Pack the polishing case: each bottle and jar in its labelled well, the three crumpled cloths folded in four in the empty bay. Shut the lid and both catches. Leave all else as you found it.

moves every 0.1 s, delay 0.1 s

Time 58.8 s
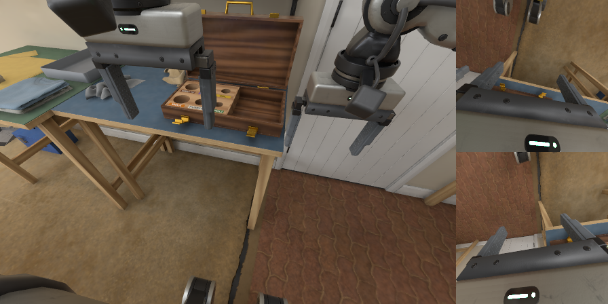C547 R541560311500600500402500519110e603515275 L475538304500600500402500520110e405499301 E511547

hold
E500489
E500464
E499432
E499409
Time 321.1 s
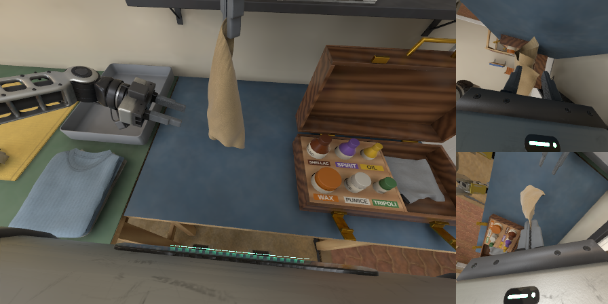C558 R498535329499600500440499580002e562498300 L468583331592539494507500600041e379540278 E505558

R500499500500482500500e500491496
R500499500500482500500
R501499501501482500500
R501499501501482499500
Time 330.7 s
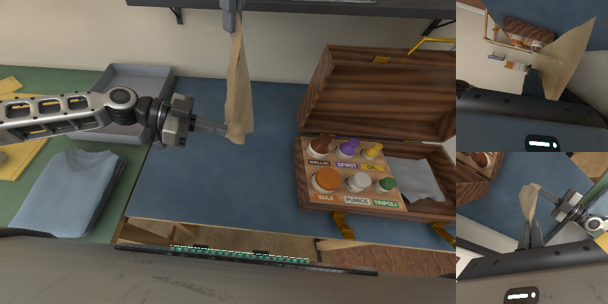C558 R498533329500600500424500436002e561496300 L496580316595531496504500600000e383546282 E505558

L499500500500500500510
L497499500500500500511
L494499499
L493499499500500500508
L492499499
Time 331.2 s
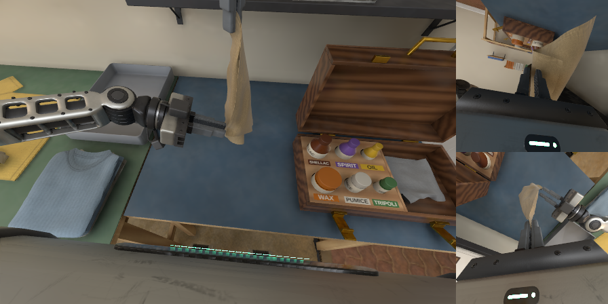C558 R498533329500600500424500436002e561496300 L494579316595531496504500600011e383545281 E505558

L492499499500500500508
L492499500
L492498500500499501503
L494499500
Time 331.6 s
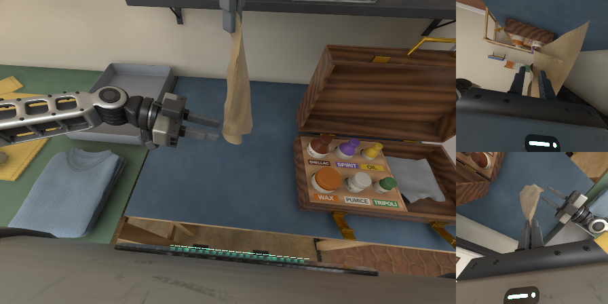C558 R498533329500600500424500436002e561496300 L491579315595531497504500600027e381545278 E505558

L496500500
L498500500
hold
hold
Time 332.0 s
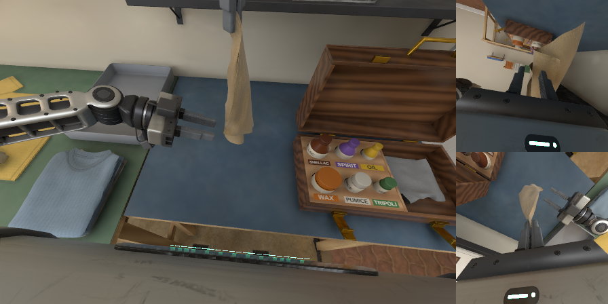C558 R498533329500600500424500436002e561496300 L489579315595531497503500600030e380544277 E505558

hold
hold
hold
hold
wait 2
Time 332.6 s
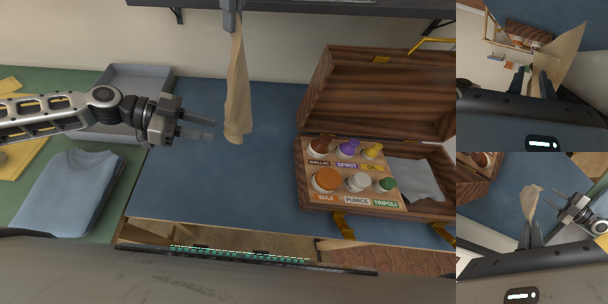C558 R498533329500600500424500436002e561496300 L489578315595531497503500600030e380544277 E505558

hold
hold
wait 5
R500500500500507500500 L496501503500500500503
R500500500500514500500 L492502506
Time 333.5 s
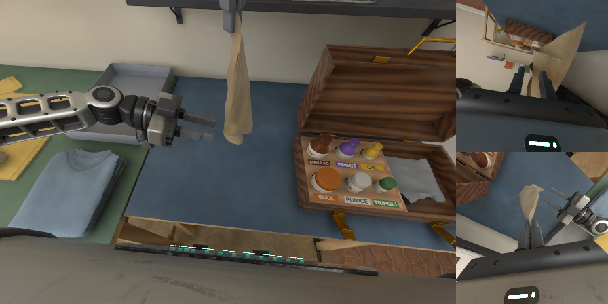C558 R498533329500600500423500437002e561496300 L489578315595531497503500600030e380544277 E505558

R500500500500518500500 L490504508
R500500500500520500500 L489505509
R500500500500521500500e500493497 L488505511
R500500500500523500500 L487504511
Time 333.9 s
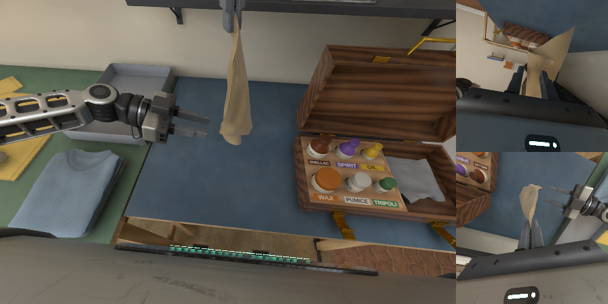C558 R498533329500600500408500461002e561495299 L484580319595531497503500600033e379544276 E505558

R500499500500525500500 L486505511
R500500500500526500500 L486505512
R500500500500527500500 L487505511
R500500500500528500500 L489504510
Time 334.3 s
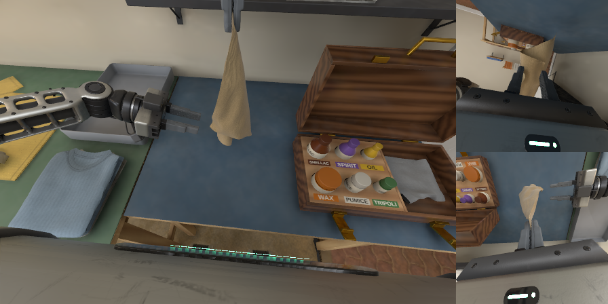C558 R498533329500600500400500498002e561493298 L478582324595531497503500600033e379545275 E505558

R500500500500530500500 L491504509e501507498
R500500500500531500500 L492503507e501508497
R500500500500532500500 L495502503
R500500500500533500500
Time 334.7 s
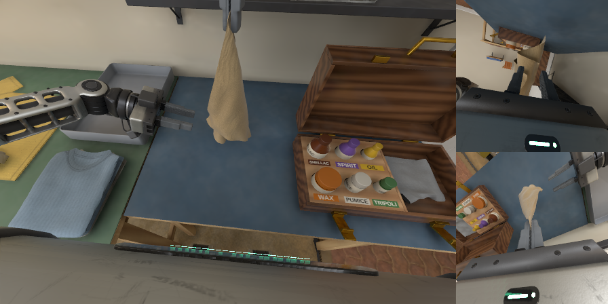C558 R498533329501600500409500542002e561491297 L474584328595531497503500600033e379547275 E505558

R500500500500534501500
R500500500500535501500
R500500500500535500500e499491495
R500500500500535500500
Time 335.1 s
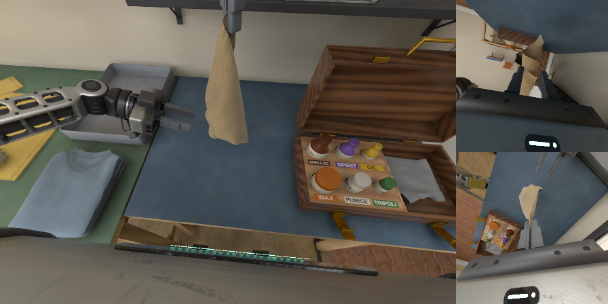C558 R498533330500600500442500582002e561489296 L474584328595531497503500600033e379547274 E505558

R500499500501536500500
R500500500500536500500
R500500500500536500500
R500500500500537500500
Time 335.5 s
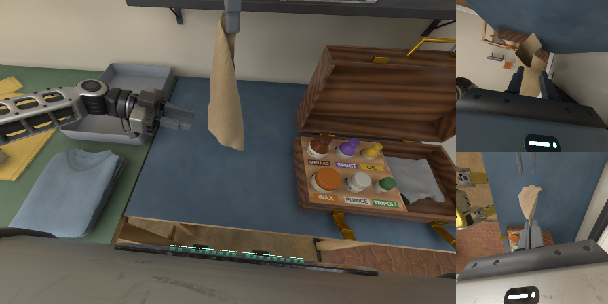C558 R498533330500600500492500600002e561485294 L474584328595531497503500600033e379547274 E505558

R500500500500537500500e497490494
R500500499500537500500
R500500500500537500500
R500500500500536500500
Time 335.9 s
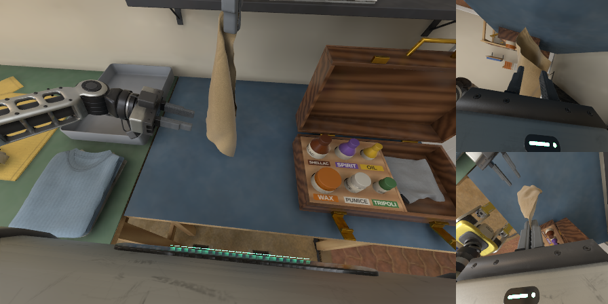C558 R498533329500600500547500588002e560482292 L474584328595531497503500600033e379547274 E505558

R500499500500536500500
R500500500500536500500
R500500500501535500500
R500500500501535500500
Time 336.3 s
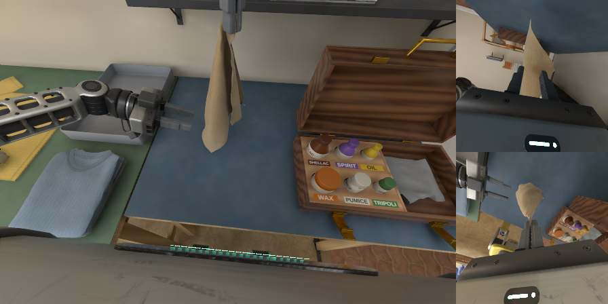C558 R498533330500600500586500551002e558479290 L474584328595531497503500600033e379547274 E505558

R500500500500534500500e495491493
R500500500500533500500
R500500500500532500500
R500500500500532500500
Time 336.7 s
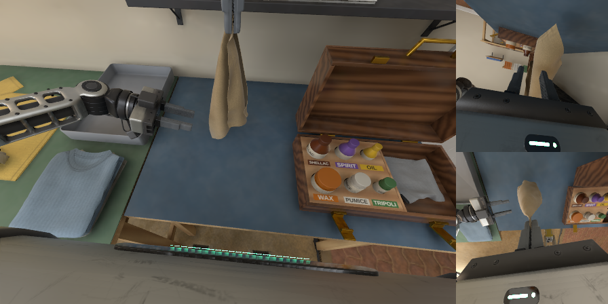C558 R498533329501600501600499503002e556476287 L474584328595531497503500600033e379547274 E505558

R500499500500531500500
R500499500500529500500
R500500500500528500500
R500500500500527500500e494493493
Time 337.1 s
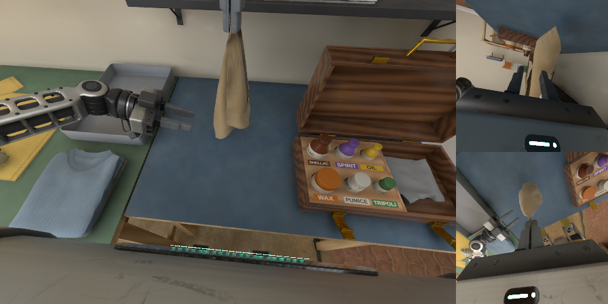C558 R498533329501600500591500458002e555473285 L474584328595531497503500600033e379547274 E505558

R500500500500525500500
R500500500500524500500
R500500500500522500500
R500500500500520500500
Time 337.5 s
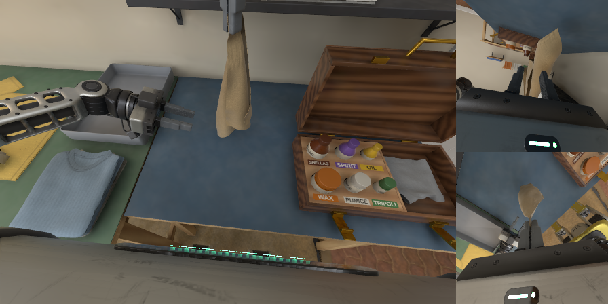C558 R498533329500600500569500428002e552471282 L474584328595531497503500600033e379547274 E505558

R500500500500519500500
R500500500500516500500
R500500500501510500500
hold
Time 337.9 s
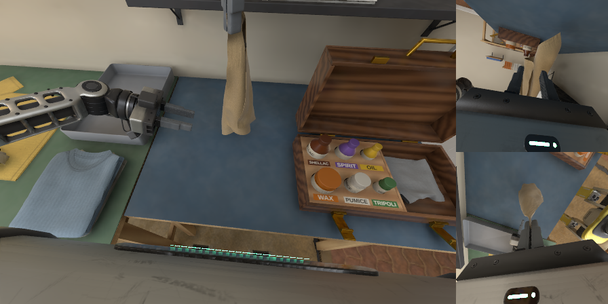C558 R498533330501600500548500412002e551469281 L474584328595531497503500600033e379547274 E505558

hold
hold
hold
hold
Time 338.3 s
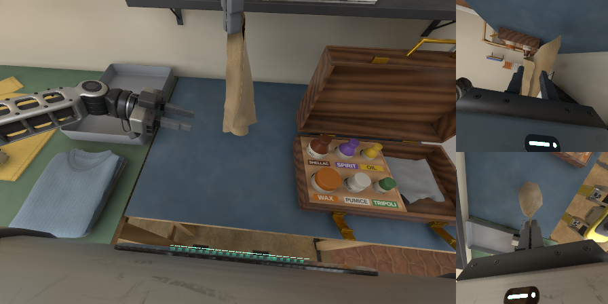C558 R498533329500600501547500412002e550469280 L474584328595531497503500600033e379547274 E505558

hold
hold
hold
hold
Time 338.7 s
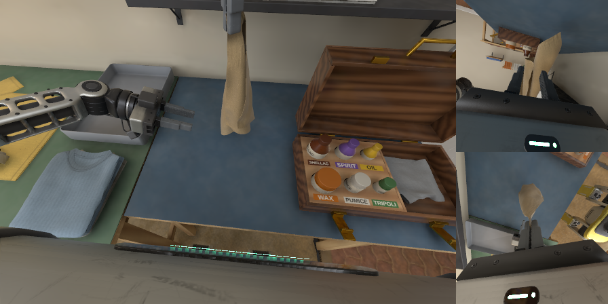C558 R498533329500600501547500412002e551469280 L474584328595531497503500600033e379547274 E505558

hold
hold
hold
hold
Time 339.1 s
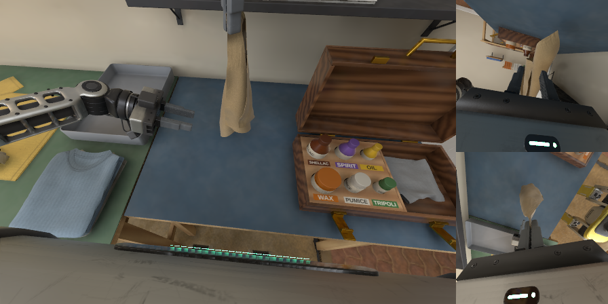C558 R498533329500600501547500412002e551469281 L474584328595531497503500600033e379547274 E505558

hold
hold
hold
hold
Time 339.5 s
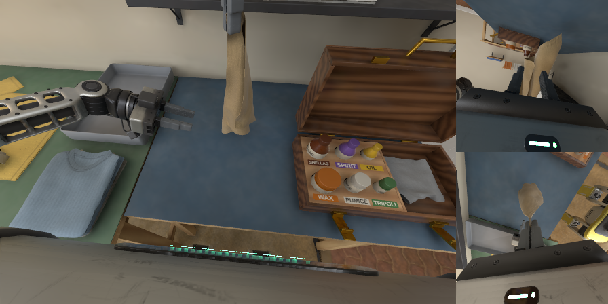C558 R498533329500600501547500412002e551469281 L474584328595531497503500600033e379547274 E505558

hold
hold
hold
hold
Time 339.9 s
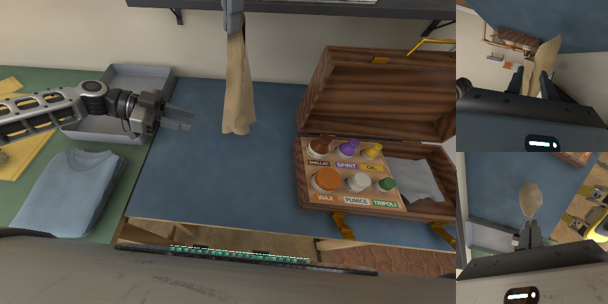C558 R498533329500600501547500412002e551469281 L474584328595531497503500600033e379547274 E505558

hold
hold
hold
hold
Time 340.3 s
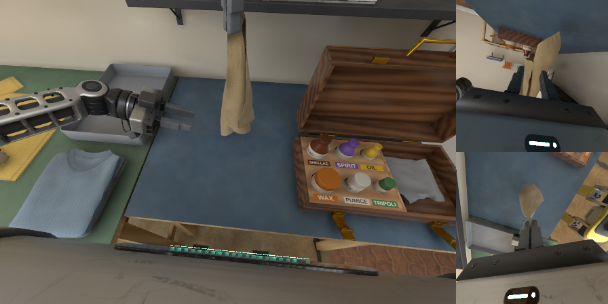C558 R498533329500600501547500412002e551469281 L474584328595531497503500600033e379547274 E505558

hold
hold
R500501502
R500503505
R500506508499500500500
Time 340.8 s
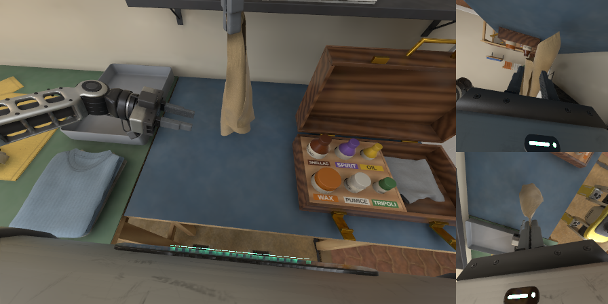C558 R498533330500600501547500412002e550469281 L474584328595531497503500600033e379547274 E505558

R499508512
R499509515
R500510515
R500511511
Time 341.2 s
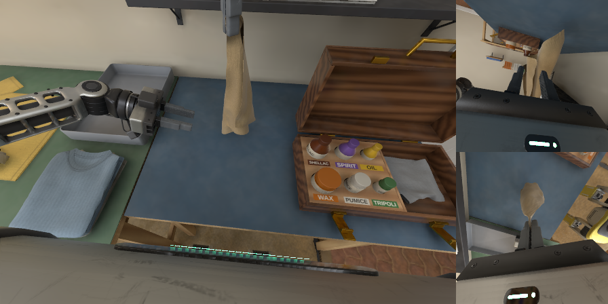C558 R498536335500600500547499412002e548473284 L474584328595531497503500600033e379547274 E505558

R500512506
R500512500500500501500e506507506
R501513495e509505504
R501512492e507501501
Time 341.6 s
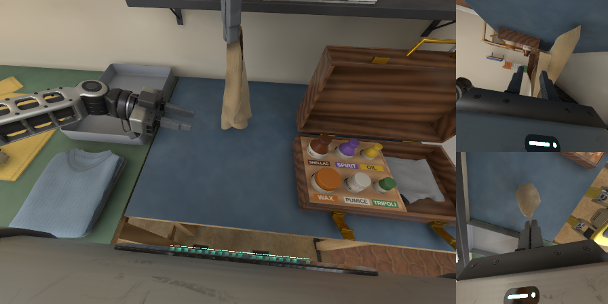C558 R498541337500600500547500412002e549476287 L474584328595531497503500600033e379547274 E505558

R500512491e505498499
R501511489
R501509488
R501507487
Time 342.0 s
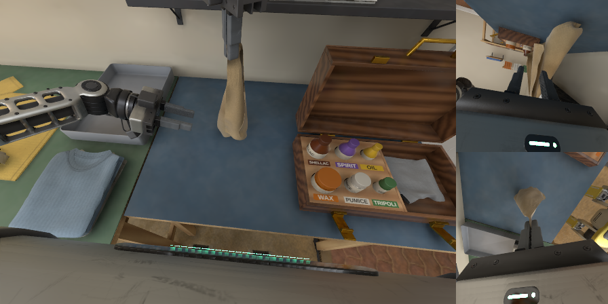C558 R498547333500600500548500412002e551476287 L474584328595531497503500600033e379547274 E505558

R501505486
R502504485
R501504484
R501503484
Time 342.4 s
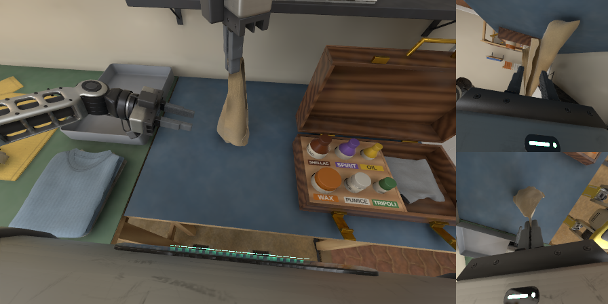C558 R499549327500600500547500412002e554473285 L474584328595531497503500600033e379547274 E505558

R501503485
R501503486
R501503488
R501502491
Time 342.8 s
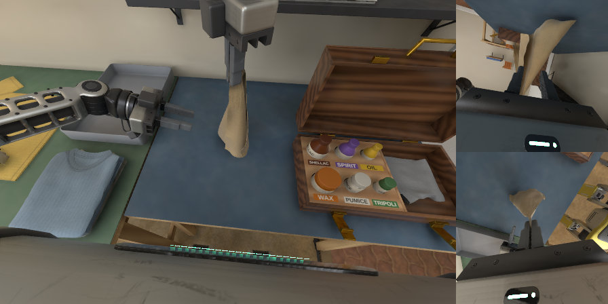C558 R499551321500600500547500412002e555471283 L474584328595531497503500600033e379547274 E505558

R500501495
hold
hold
hold
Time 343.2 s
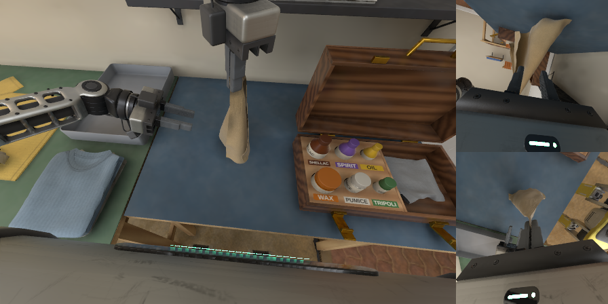C558 R499552318500600500547500412002e556470282 L474584328595531497503500600033e379547274 E505558

hold
hold
hold
hold
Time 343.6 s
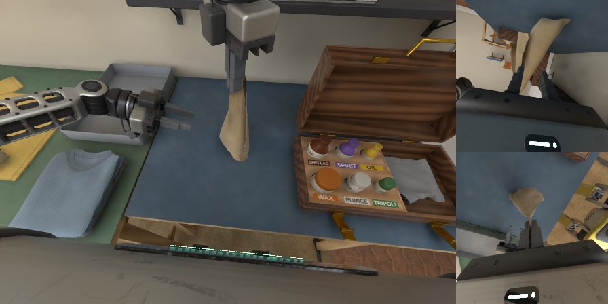C558 R499552318500600500547500412002e556470282 L474584328595531497503500600033e379547274 E505558

hold
hold
hold
hold
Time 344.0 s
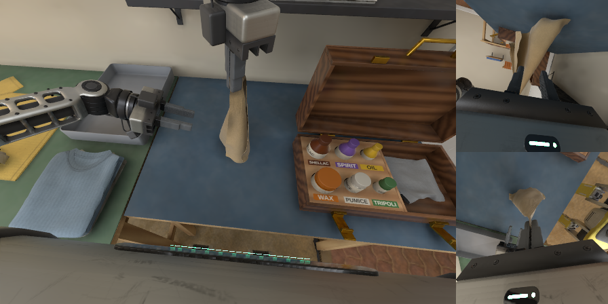C558 R499552318500600500547500412002e556470282 L474584328595531497503500600033e379547274 E505558

hold
hold
hold
hold
